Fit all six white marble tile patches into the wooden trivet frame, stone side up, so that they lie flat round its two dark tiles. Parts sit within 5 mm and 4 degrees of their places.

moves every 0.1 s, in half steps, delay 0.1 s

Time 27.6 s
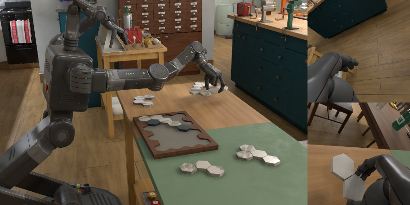C520 R571644688500600500587500451046t515516625i524578625m506578625r491541557l479540552e498612641 L443607807501600499420500440096t515512623i521394624m504394625r487393622l472396602e357600790

R468490429498488501500
R459488409498482501500r500502499
R452492392500480503500
R450494386500480503500
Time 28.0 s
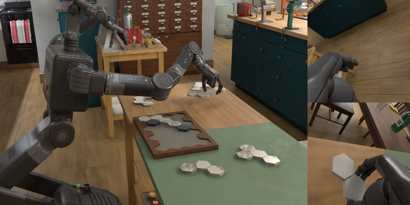C520 R564642673501600500592499461046t515517625i524578625m506578625r490543556l478541551e503622614 L443607807501600499420500440096t515512623i521394624m504394625r487393622l472396602e357600790

R449496381498480501500
R449498381497478502500t502532491m500484495e477520366
R447498383498478504500
R446496381498478504500
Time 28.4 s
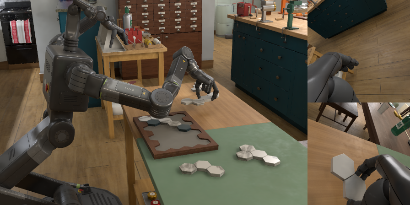C520 R553642648501600499597499475046t515517625i524578625m506578625r490543556l478541551e498628586 L443607807501600499420500440096t515512623i521394624m504394625r487393622l472396602e357600790

R446496381500478503500
R447496383498478501500
R447496383497478502500
R447498383497478502500e405452369
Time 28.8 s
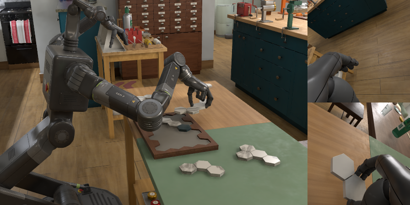C520 R542642624501600498600499491046t515516625i524578625m506578625r490543556l478541551e484626559 L443607807501600499420500440096t515512623i521394624m504394625r487393622l472396602e357600790

R449496389500480503500
R450496393500480503500
R453494401498480501500
R455494404498482501500e369350439
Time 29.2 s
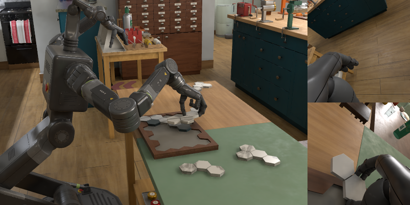C520 R533642603500600497600500505046t515516625i524578625m506578625r490543556l478541551e466613539 L443607806501600499420500440096t515512623i521394624m504394625r487393622l472396602e357600790

R454494402498482501500e369360466
R452498396500482503500e372388487
R456506401500484503500
R467520423500488500500
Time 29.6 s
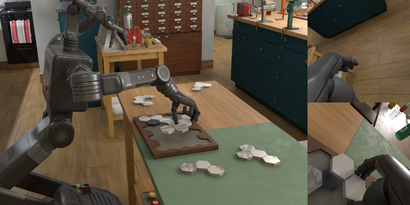C520 R523642582500600495598501519046t515517625i524578625m506578625r490543556l478541551e439584530 L443607806501600499420500440096t515512623i521394624m504394625r487393622l472396602e357600790

R479526451500492500500
R490526475498496501500
R498516494498498501500
R500506503
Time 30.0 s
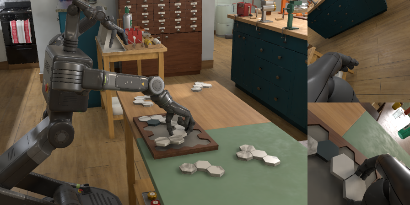C520 R518648570500600495597501525046t515516625i524578625m506578625r490543556l478541551e428578531 L443606806501600499420500440096t515512623i521394624m504394625r487393622l472396602e357600790

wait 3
R500498500
hold
R501498502
hold
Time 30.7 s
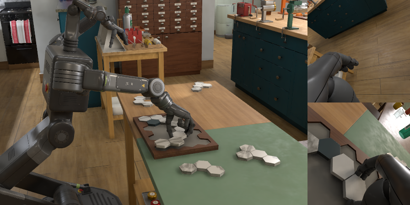C520 R518649571500600495597501525046t515516625i524578625m506578625r490543556l478541551e429578531 L443606806501600500420500440096t515512623i521394624m504394625r487393622l472396602e357600790

hold
hold
hold
R500498503499502498500
hold
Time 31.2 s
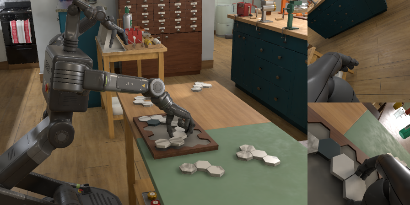C520 R518649571500600495597501525046t515516625i524578625m506578625r490543556l478541551e429578531 L443606806501600499420500440096t515512623i521394624m504394625r487393622l472396602e357600790

R500502500
R500506500
R500506500
R500506500
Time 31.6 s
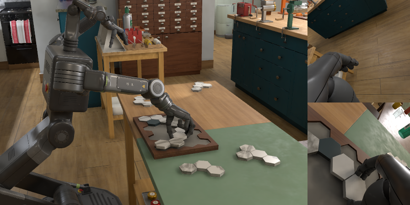C520 R518650571501600495597501525046t515516625i524578625m506578625r490543556l478541551e429578531 L443606806501600499420500440096t515512623i521394624m504394625r487393622l472396602e357600790

R500506500
R500504500
R500504500
hold
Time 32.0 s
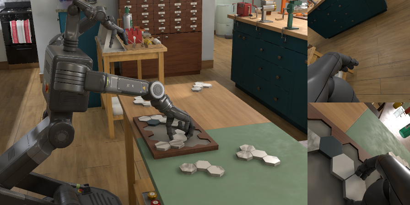C520 R519652571501600495597501525046t515516625i524578625m506578625r490543556l478541551e430579531 L443606806501600499420500440096t515512623i521394624m504394625r487393622l472396602e357600790

hold
R498498501
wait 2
R500496500
hold
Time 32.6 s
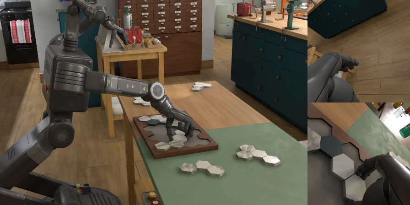C520 R518652571501600495597501525046t515516625i524578625m506578625r490543556l478541551e430579531 L443606806501600499420500440096t515512623i521394624m504394625r487393622l472396602e357600790

R500494500
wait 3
R499498498
hold
R497500500
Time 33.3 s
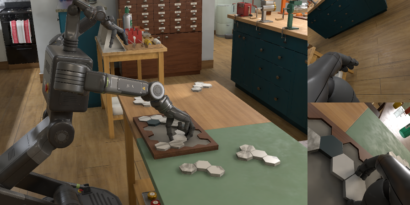C520 R518652571501600495597501525046t515516625i524578625m506578625r490543556l478541551e430579531 L443606806501600499420500440096t515512623i521394624m504394625r487393622l472396602e357600790

R497504500t502524495i499488498m500488497
Rt500508499i500496500m500496499
Rt500499500i500501500m500501500
Rt500499500i500501500m500501500
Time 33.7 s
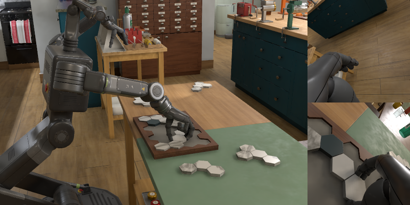C520 R518653571501600495597500525049t515515625i524578625m507579626r490543556l478541551e430579531 L443606806501600499420500440096t515512623i521394624m504394625r487393622l472396602e357600790

Rt500499500i500502500m500502500
Rt500498500i500503500m500502500
Rt500494500i500507500m500505500r500499501l500499501
Rt500493500i500509500m500506500r500499502l501498503
Rt500496500i500510500m500503500r500498506l500498505
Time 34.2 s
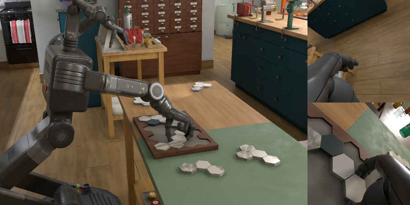C520 R518653571501600495597501525057t515511625i524581625m507583626r490543556l478541551e430579531 L443606806501600499420500440096t515512623i521394624m504394625r487393622l472396602e357600790

Rt500499500i500509500r500499504
R503498500t500499500i500509500m500501500r500497504
R503486500i500508500r500499505l501500502
R502472499i500501500
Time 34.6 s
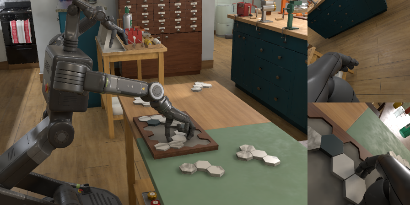C520 R518652571501600495597501525066t515508625i524592625m507586626r490540562l478539556e430579531 L443607806501600499420500440096t515512623i521394624m504394625r487393622l472396602e357600790

R506458495500504500500i500495500l501500502
R517452490502510499500i500493500l500500502
R544462476502528499500r500500501
R571476461502544499500
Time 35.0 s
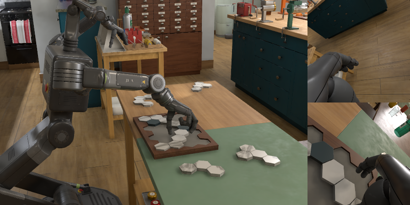C520 R521644569501600495598500519065t515507625i524588625m507586626r490540565l479539558e429577531 L443606806501600499420500440096t515512623i521394624m504394625r487393622l472396602e357600790

R588488454503554498500l500500501
R591496452503556498500
R591498449500558497500
R590498450500556497500
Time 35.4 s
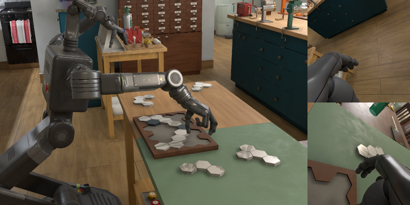C520 R539642560500600497598500480065t515507625i524587625m507586626r490540566l478539560e442585531 L443606806501600499420500440096t515512623i521394624m504394625r487393622l472396602e357600790

R591498449500558497500
R590502447502558499500e607630546
R589504448502558499500
R589502453500558497500
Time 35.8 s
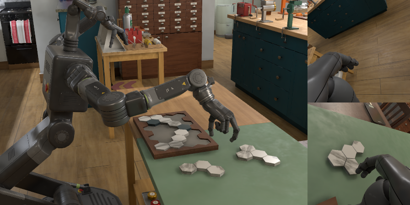C520 R561642547500600500578500437065t515507625i524587625m507586626r490540566l478539560e468614540 L443606806501600500420500440096t515512623i521394624m504394625r487393622l472396602e357600790

R576512462500550500500
R561522471497540500500
R536528481497522500500
R513526491496508498500
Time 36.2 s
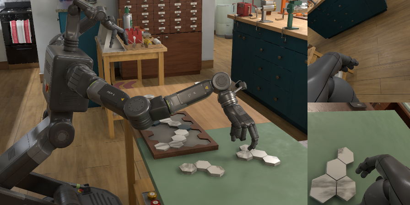C520 R573646541499600501558502418065t515507625i524587625m507586626r490540566l478539560e482619553 L444607807500600499420500440096t515512623i521394624m504394625r487393622l472396602e357600790

R502514496
R500504500499502498500
hold
hold
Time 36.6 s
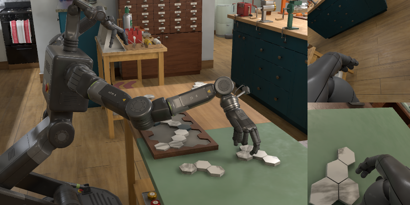C520 R574649540500600501556501417065t515507625i524587625m507586626r490540566l478539560e484620555 L443606806501600500420500440096t515512623i521394624m504394625r487393622l472396602e357600790

R497508500
R497518500497498500500t500501500i500497500m500498500
R498524501t500502500i500498500
R498524501t501512499i500494500m499493499r500500498l501500498 L497498500
